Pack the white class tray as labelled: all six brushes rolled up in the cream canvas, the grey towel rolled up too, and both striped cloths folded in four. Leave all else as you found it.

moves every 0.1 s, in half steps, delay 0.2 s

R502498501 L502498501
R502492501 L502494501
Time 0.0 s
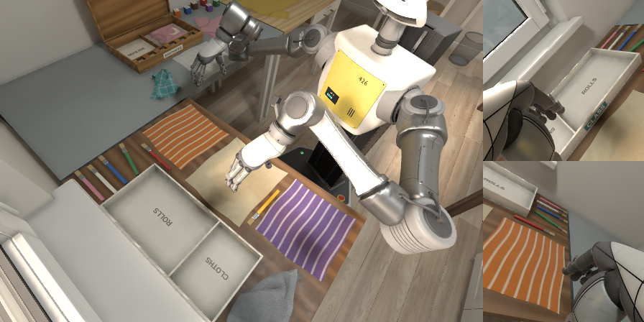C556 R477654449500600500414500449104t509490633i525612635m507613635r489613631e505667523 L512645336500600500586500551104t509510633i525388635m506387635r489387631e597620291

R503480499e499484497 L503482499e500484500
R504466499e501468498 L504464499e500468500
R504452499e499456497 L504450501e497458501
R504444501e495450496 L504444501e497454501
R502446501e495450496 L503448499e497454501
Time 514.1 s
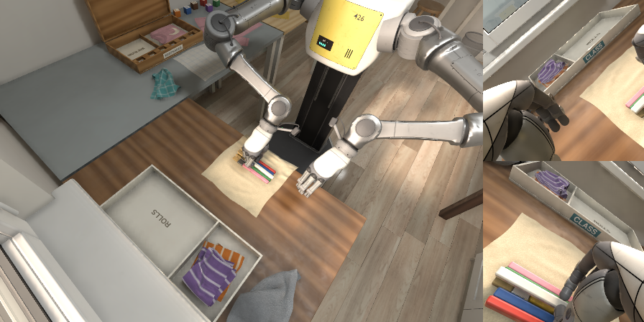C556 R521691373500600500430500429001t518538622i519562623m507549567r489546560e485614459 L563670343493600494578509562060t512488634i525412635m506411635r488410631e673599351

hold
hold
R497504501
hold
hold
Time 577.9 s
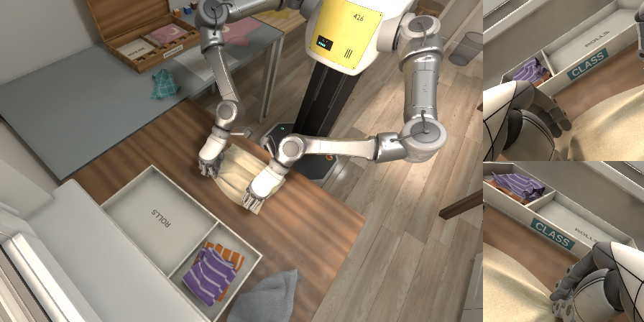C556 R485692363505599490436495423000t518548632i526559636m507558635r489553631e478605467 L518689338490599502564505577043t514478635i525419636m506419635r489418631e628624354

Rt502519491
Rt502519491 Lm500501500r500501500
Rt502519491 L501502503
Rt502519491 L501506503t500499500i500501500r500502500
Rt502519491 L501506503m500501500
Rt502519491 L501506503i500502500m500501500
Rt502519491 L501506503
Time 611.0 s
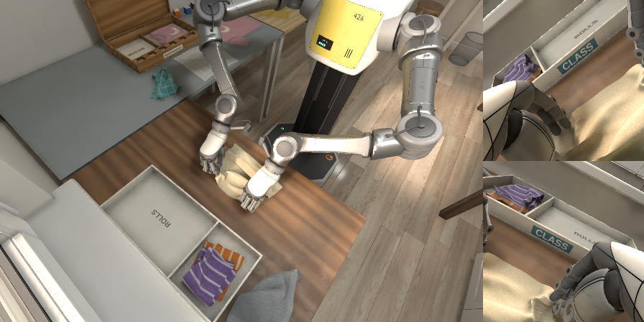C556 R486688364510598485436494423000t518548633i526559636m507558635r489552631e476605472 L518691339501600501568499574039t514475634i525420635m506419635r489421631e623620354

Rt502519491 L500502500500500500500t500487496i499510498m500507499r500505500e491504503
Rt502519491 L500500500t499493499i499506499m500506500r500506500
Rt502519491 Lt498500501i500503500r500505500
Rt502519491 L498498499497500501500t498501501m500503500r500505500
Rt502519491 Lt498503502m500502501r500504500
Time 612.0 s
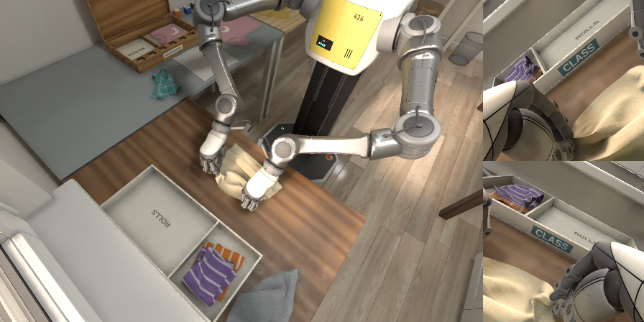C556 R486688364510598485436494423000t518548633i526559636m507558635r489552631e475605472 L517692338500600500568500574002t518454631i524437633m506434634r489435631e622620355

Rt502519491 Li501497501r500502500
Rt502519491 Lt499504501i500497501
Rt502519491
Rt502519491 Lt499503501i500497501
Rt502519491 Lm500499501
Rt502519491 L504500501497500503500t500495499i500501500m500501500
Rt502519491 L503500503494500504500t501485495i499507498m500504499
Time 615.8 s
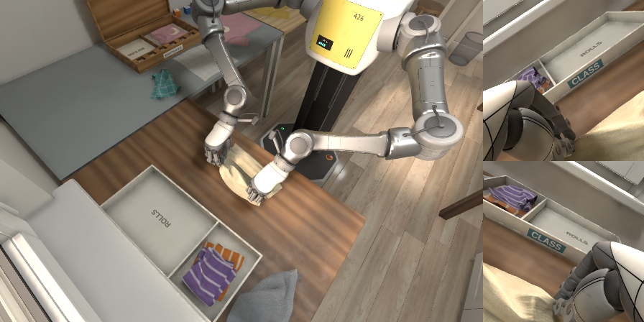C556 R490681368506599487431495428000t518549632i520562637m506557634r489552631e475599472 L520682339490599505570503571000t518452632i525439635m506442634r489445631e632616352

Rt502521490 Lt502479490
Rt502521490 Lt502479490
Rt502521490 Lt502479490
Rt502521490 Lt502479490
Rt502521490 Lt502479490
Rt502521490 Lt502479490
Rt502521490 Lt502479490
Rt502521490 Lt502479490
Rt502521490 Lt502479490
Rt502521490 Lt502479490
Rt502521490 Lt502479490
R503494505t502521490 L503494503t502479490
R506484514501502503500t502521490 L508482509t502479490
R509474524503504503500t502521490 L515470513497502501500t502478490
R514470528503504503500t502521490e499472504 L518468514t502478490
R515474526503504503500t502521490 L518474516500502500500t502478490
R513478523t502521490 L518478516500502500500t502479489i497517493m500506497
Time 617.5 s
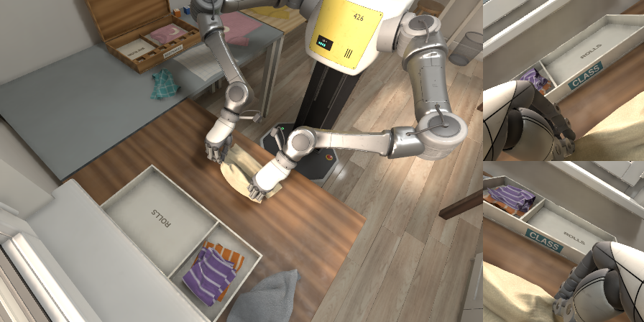C556 R491678372505599488430495429000t519549632i520562637m506556634r489552631e474595474 L522678341489599504571505571000t518451632i525439635m506442634r489445631e635614351

R516484522502502501500t502521490 L518482516497502501500t502478489e514488496
R519486521499502502500t502521490 L519486519497500503500t502478489
R520488523497500503500t502521490 L521488519497500503500t502478489
R522490524496500505500t502521490 L520490521496500505500t502478489
R522494522494500504500t502521490 L522492522494500504500t502478489
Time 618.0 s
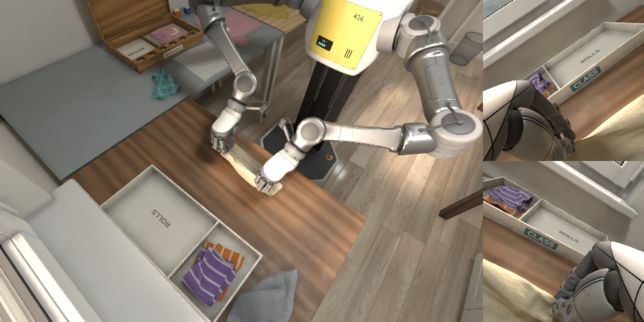C556 R495673378502599488429493430000t518549632i520562637m506556634r489552631e473592477 L527673345488599502571507570000t518451632i525439636m506442634r489445631e640612350

R521496519494500506500t502521490e497504503 L522496522494500506500t502478489
R521498519494500506500t502521490e501502498 L522498522494500506500t502478489
R522500522493500508500t502521490e501510498 L523502520494500506500t502478489
R522504522493500508500t502521490 L522502522493500508500t502478489
R522506522491500508500t502521490 L522506524493500508500t502478489
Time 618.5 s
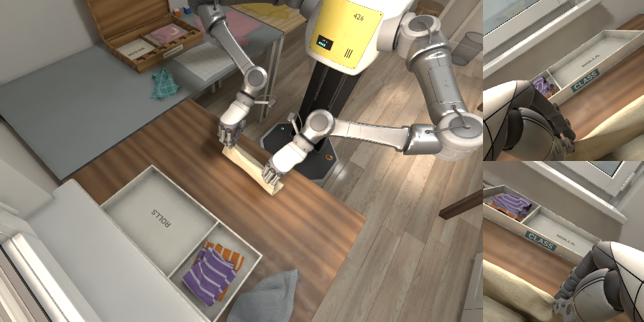C556 R501672383497598482429485431000t518549632i520562637m506556634r489552631e472593478 L532672350482598497570515569000t518451632i525439636m506442634r489445631e647615350

R522510522491500508500t502521490 L520510521491500508500t502478489
R520512521493500510500t502521490 L519512519491500510500t502478489
R519514519493500510500t502521490 L519512519491502510500t502478489e519526506
R518514516491500510500t502521490 L518512516491500510500t502478489e517524506
R516514516491500510500t502521490 L516514516491500510500t502478489
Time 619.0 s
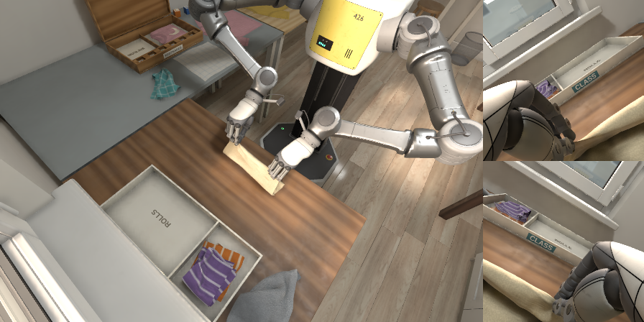C556 R506675388488596475431474432000t518549632i520562637m506556634r489552631e472600477 L537674355474596489569526568000t518451632i525439636m506442634r489445631e653622351

R514516515491500510500t502521490 L513516517491500510500t502478489
R512516514491500510500t502521490 L512516514491500510500t502478489
R510518514491500510500t502521490e507526490 L513518513491500510500t502478489
R509516511491500510500t502521490 L511518512493500508500t502478489
R506510506t502521490 L506510506496500505500t502478489
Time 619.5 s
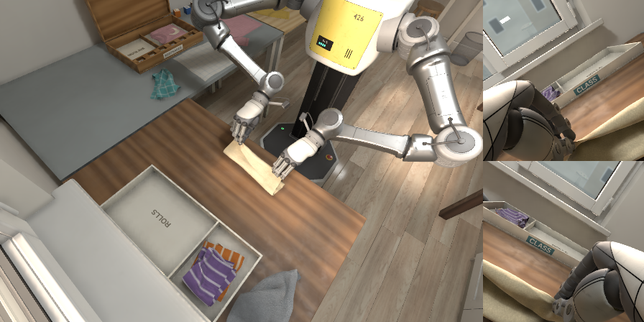C556 R510679391480592466434462435000t518549632i520562637m506556634r489552631e474607476 L541678358466592481566538565000t518451632i525439636m506442634r489445631e658631354

Rt502521490 L501502503t502478489
Rt502521490 Lt502478489
Rt502521490 Lt502478489
Rt502521490 Lt502478489
R503500503497500501500t502521490 L503500505497500501500t502478489
R508508509494500504500t502521490 L508508509494500504500t502478489
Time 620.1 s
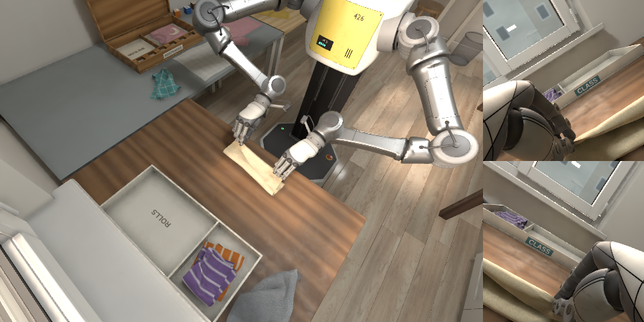C556 R510681392477590463435458437000t518549632i520562637m506556634r489552631e474610475 L542680359463590478565542564000t518451632i525439636m506442634r489445631e659633355

R512514514493500508500t502521490 L513514513493500508500t502478489
R515518513493500508500t502521490 L514518515493500508500t502478489
R513520513493500508500t502521490 L513518513491500508500t502478489
R509518511494500506500t502521490e509522490 L510520509494500506500t502478489
R508520509494500504500t502521490 L508520509494500506500t502478489
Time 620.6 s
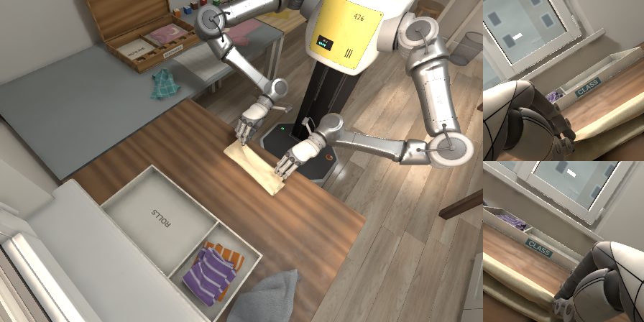C556 R513684394472586458438450439000t518549632i520562637m506556634r489552631e476616473 L544684362457586473562550561000t518451632i525439636m506442634r489445631e662640357

R506520506494500504500t502521490 L506520508494500504500t502478489e504516508
R504516506496500505500t502521490 L504518508497500503500t502478489
R503510505t502521490 Lt502478489
Rt502521490 L501502503t502478489
Rt502521490 Lt502478489
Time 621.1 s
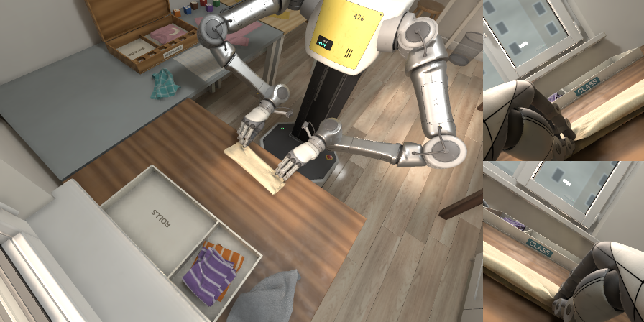C556 R514689396468583455440446441000t518549632i520562637m506556634r489552631e478621472 L545689363454584470560554559000t518451632i525439636m506442634r489445631e664644360

Rt502521490 Lt502478489
Rt502521490 Lt502478489
R499498502501500498500t502521490 L499498502t502478489
R496502499504500495500t502521490 L498502499504500495500t502478489
R494506498506500494500t502521490 L496504499506500494500t502478489
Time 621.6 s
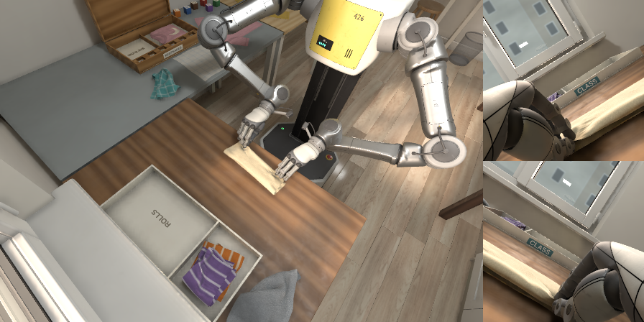C556 R514689396469584455440446441000t518549632i520562637m506556634r489552631e478621472 L545689363454584470560554559000t518451632i525439636m506442634r489445631e664644360

R496504499504500495500t502521490 L496502499t502478489
Rt502521490 L498500499501500498500t502478489
Rt502521490 L501498503t502478489
Rt502521490 Lt502478489
R501498503t502520490i502479492m500495498 Lt502480490i498516493
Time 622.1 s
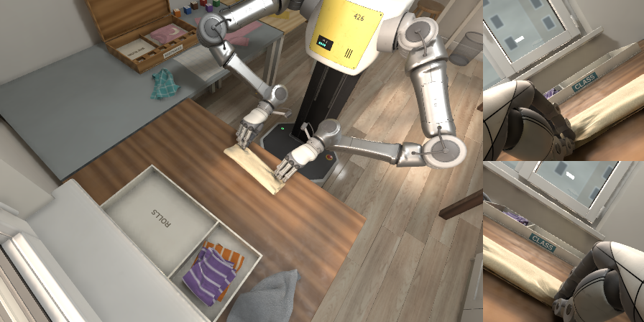C556 R514690395472586458438450439000t518549632i520562637m506556634r489552631e477620473 L545690362457586472562550561000t518451632i525439636m506442634r489445631e663643359

Rt500510495i503488495m500499499r500505500 Lt500489495i498510496m500502499r500496500
Rt498495500i502500498m500506500r500507500 Lt498505500i499500499m501496501r500492500
Rt498486502i500508500m500509501r500512501 Lt498513502i499494500m501492501r500489500
Rt497484503i500506499m500509502r500511500 Lt497515502i500494500m500492501
Rt498489502m500505501 Lt498510502
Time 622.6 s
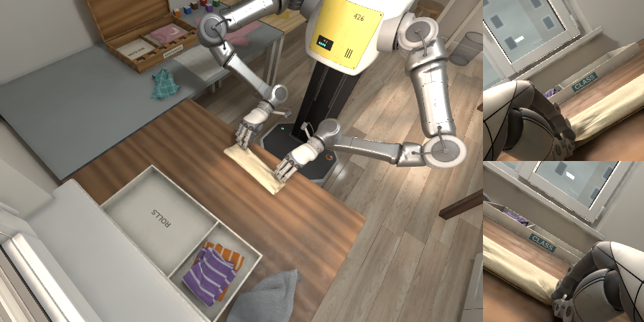C556 R514690395472586458438450439002t518544632i524563636m506562634r489560631e477620473 L545690362457586472562550561002t518456633i524439635m507438635r489437631e663643359

Rt499497500i500500499 Lt499503500m500499500
Rt500498501 Lt500503500
Rt500498501
Rt499497501 Lt499503501
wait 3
R506496506t499494500i500502500m500502500r500502500 L504498506503500499500t499506501i500498500m500498500r500498500
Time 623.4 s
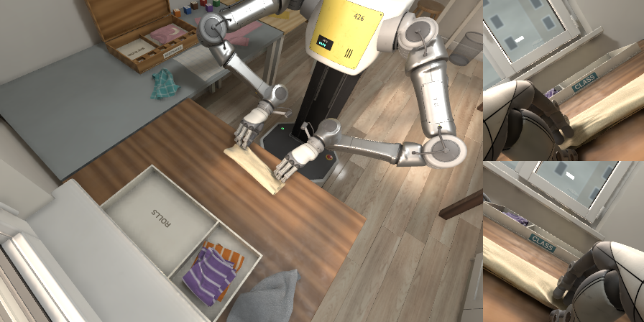C556 R514690395472586458438450439014t516536634i525566635m506567635r489567631e477620473 L545690362457586472562550561014t516464634i525434635m507434635r489433631e663643359

R511494512503500499500t499493500 L509494511
R511492510503500497500t499491500i500504500m500504500r500504500 L508490513503500497500t498509501i500496500m500496500r500496500
R510488507504500495500m500502500r500502500e499488497 L507488511504500495500i500498500m500498500r500498500
R506486502504500493500i500504500m500504500r500504500e497478497 L503486505506502496500t499506500i500496500m500496500r500496500
R505486497504498493500t500501500e496480501 L497486501508502496500t500499499i500499500m500499500r500499500
R504484495506498489500t500499500i500505500m500505500r500505500 L491484501510502495500t500501499i500496500m500496500r500496500
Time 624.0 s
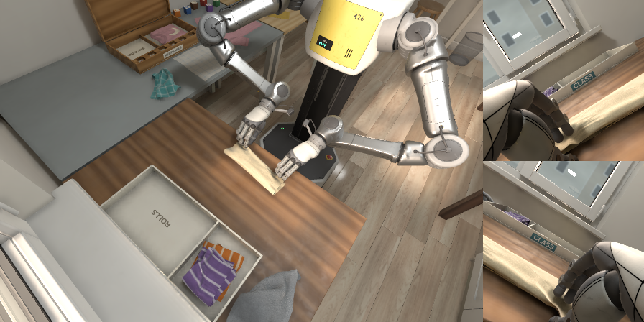C556 R516688397474588460437453438027t515527634i525570635m506570635r489571631e477618473 L547688365460588475563546562026t515472635i525430635m507430635r489429631e663641358

R502482492506498487500t500499500i500503500m500503500r500503500 L489482503513502494500t500499499i500498500m500498500r500498500
R500478487506496483500t499496500i500505500m500505500r500505500 L484478503517502493500t499503500i500495500m500495500r500495500
R500478485506496481500t500498500i500502500m500502500r500502500 L480476502519504494500t500501500i500498500m500498500r500498500
R497478482505496478500t499496500i500504500m500504500r500504500 L477476499521504494500t499505500i500495500m500495500r500495500e478458482
R498478480505496478500i500504500m500503500r500504500 L477478499521504494500t499505500i500495500m500495500r500495500
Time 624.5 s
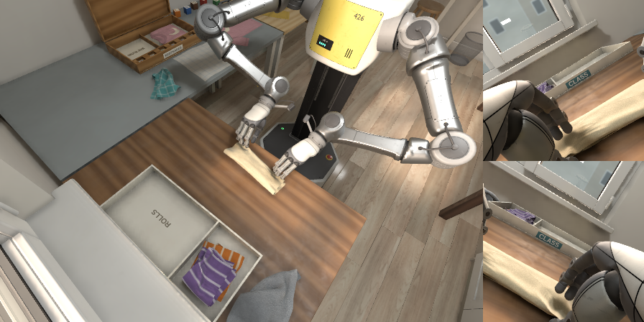C556 R517684394486593465433465434036t514525634i525577635m506577635r489577631e474612476 L544684365464592488567535566033t515474634i525425635m507425635r489424631e660634355

R497484489504498487500m500503500r500503500 L485484500512502495500
L496492501
Rt500499500 L501496503500500500500
R501498503498500499500 L501498503
hold
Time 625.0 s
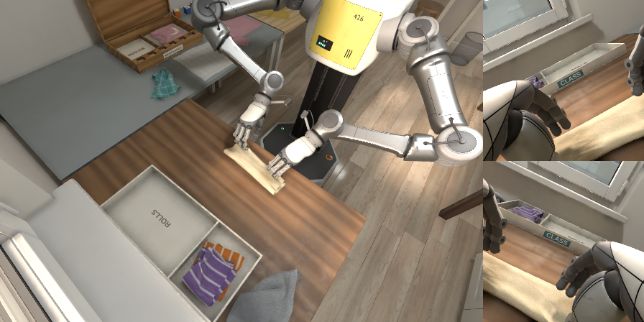C556 R517681391498595468431476432043t514522634i525581635m506581635r489581631e472608478 L540681365467594499569525568043t514479634i525419635m507419635r489419632e657628353

hold
R506500502502500494500e501492496 L492502506505502497500
R510502501505502491500 L484504510509502497500
R510502503505502491500 L482506509510502495500
R510504503503500490500 L485506508508502494500
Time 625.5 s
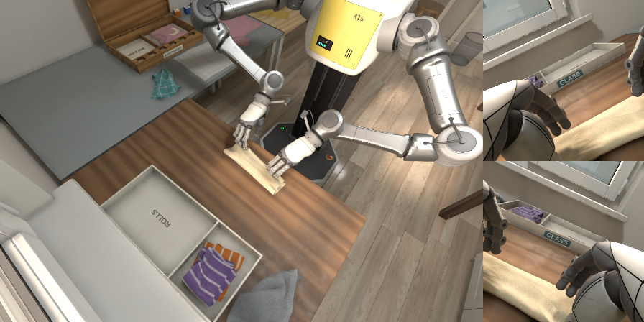C556 R518681391501595468430478432043t514521634i525581635m506581635r489581631e472607478 L539681366468595502570522568043t514479634i525419635m507419635r489419631e655628352

R508504502502500492500 L487506506508502496500
R503506503504502493500 L494508504505502497500
R503508503504500495500 L499508502503500497500
R503508503503500497500 L499508502504500495500
R501508504503500497500 L499510502
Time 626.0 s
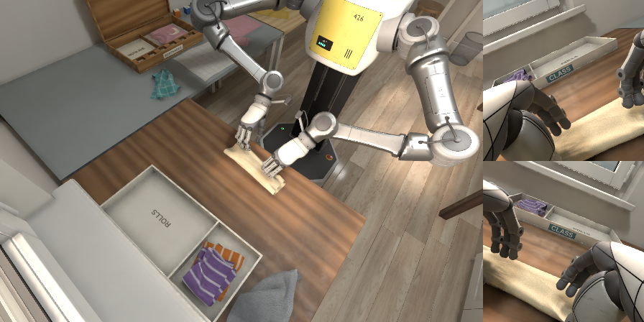C556 R520683391508596472428486432043t514521634i525581635m506581635r489581631e472608478 L536684367472596509572514568043t514479634i525419635m507419635r489419631e652627352

R501508503503500497500 L501508503503500499500
R501506503 L501504503503500499500
hold
hold
hold
